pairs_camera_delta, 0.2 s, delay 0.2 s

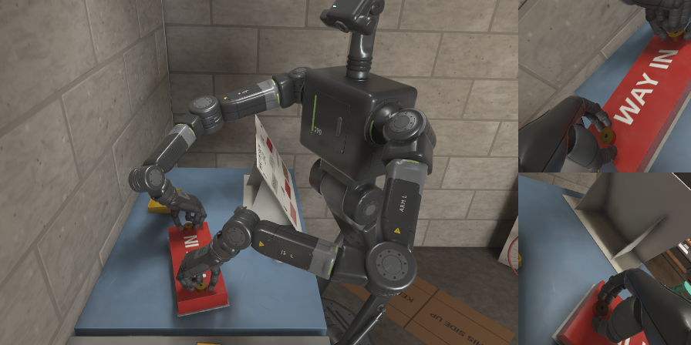R -214 159 1116, -3 87 49, 89 -20 42, 28, tips 16 25 124, 24 68 125, 6 68 125, -10 43 56, -22 42 51. L -142 277 909, -2 88 48, 99 8 -10, 29, tips 15 -24 124, 24 -69 125, 6 -69 125, -10 -42 58, -22 -40 53. Base. Camera 750, 3 -87 -49

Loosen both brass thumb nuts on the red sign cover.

R: position x=-1 y=+1 z=+1 rotation rx=-1.6 ry=+39.0 rz=+21.8 grip=+3 thumb thumb_x=-1 thumb_y=-1 thumb_z=+0 index index_x=+0 index_y=+1 index_z=+0 middle middle_x=+0 middle_y=+2 middle_z=+0 ring ring_x=+0 ring_y=-2 ring_z=+7 little little_x=+0 little_y=-3 little_z=+8 | L: position x=+0 y=+0 z=-1 rotation rx=-0.8 ry=+39.2 rz=+22.0 grip=+2 thumb thumb_x=+0 thumb_y=+1 thumb_z=+0 index index_x=-1 index_y=-1 index_z=+0 middle middle_x=+1 middle_y=-1 middle_z=+1 ring ring_x=+0 ring_y=+1 ring_z=+7 little little_x=+0 little_y=+1 little_z=+4 | base forward=+0 left=+0 turn_left=+0.0
